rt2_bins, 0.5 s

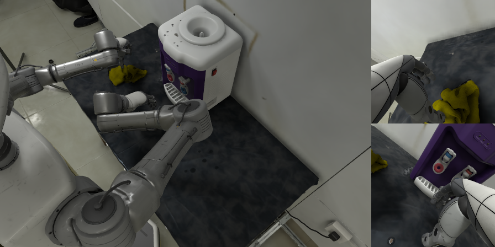R 507 139 98, 14 -2 -99, 97 -18 14, 66, tips 12 10 134, 25 92 135, 6 92 135, -11 93 132. L 667 396 100, 0 0 -100, -87 -50 0, 71, tips 11 -7 134, 25 -94 135, 7 -94 135, -12 -95 131. Base. Camera 100 -424 1088, 41 32 -85, 64 -77 1

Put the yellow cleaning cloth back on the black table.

0 128 128 128 128 128 128 92 128 128 128 128 128 128 128 128 128 128 128 128 113 120 185 128 128 128 79 128 128 128 128 128 128 128 128 128 128 128 128 128 128 128
